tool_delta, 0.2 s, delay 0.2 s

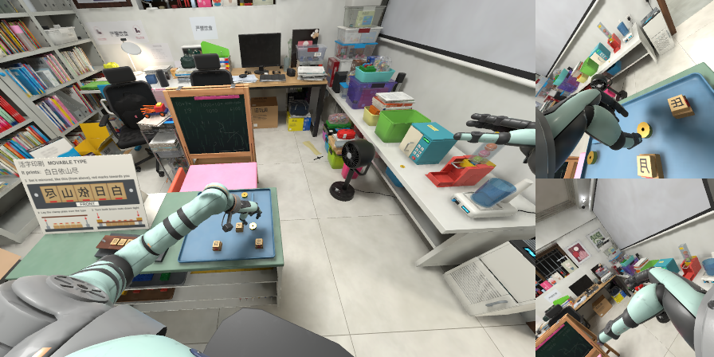R 358 171 292, -62 16 77, 78 3 62, 81, tips 13 -10 103, 18 89 104, 3 90 105. L -76 576 364, 0 100 0, -86 0 -51, 22, tips 13 -15 104, 13 -63 105, 6 -36 63. Base. Camera 641, -2 70 71, 100 3 0

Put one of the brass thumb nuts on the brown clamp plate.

R500500500 L500501502500500500501t500500500m500500500 B500500500
